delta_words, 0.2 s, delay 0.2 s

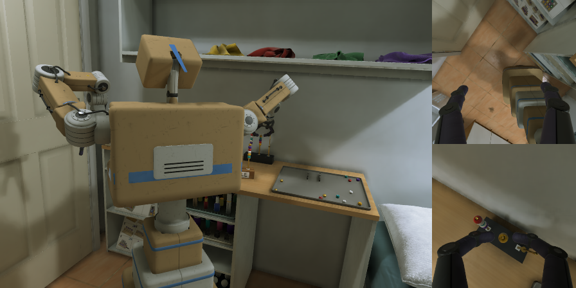R 281 372 1670, -10 83 56, 99 1 16, 27, tips 0 -23 130, 0 21 131. L -494 385 1252, 0 100 0, 91 0 41, 126, tips 0 75 146, 0 -74 147. Base. Camera 521, 1 25 97, 100 -5 0

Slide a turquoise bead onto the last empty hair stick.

R right 1 up 12 tipaway 0 close 1t500501500i500500500 L right 0 B500500500
